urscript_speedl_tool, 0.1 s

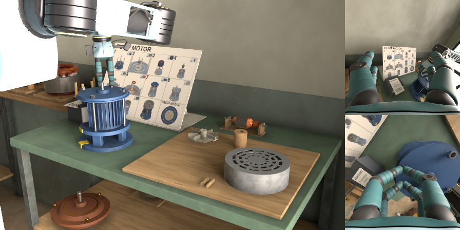R -224 284 1200, 1 100 1, 22 0 -98, 0, tips 19 -6 130, 19 6 130, -19 5 130, -19 -5 130. L -515 68 1336, 93 7 35, 36 -31 -88, 112, tips 19 66 131, 19 -66 131, -19 -66 131, -19 66 131. Base. Camera 472, 0 32 95, 100 1 0

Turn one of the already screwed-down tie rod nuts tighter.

speedl(in_tool([0.001, -0.020, -0.005, -0.03, 0.00, 1.13]), a=5) # right
rq_move(255) # right
set_thumb([0.000, 0.004, -0.010]) # right
set_index([0.000, -0.005, -0.015]) # right
set_middle([0.000, -0.005, -0.015]) # right
set_ring([0.000, 0.005, -0.015]) # right
speedl(in_tool([0.000, 0.000, 0.000, 0.00, 0.00, 0.00]), a=5) # left
rq_move(0) # left
set_thumb([0.000, 0.000, 0.000]) # left
set_index([0.000, 0.000, 0.000]) # left
set_middle([0.000, 0.000, 0.000]) # left
set_ring([0.000, 0.000, 0.000]) # left
set_base([0.000, 0.000, 0.00])
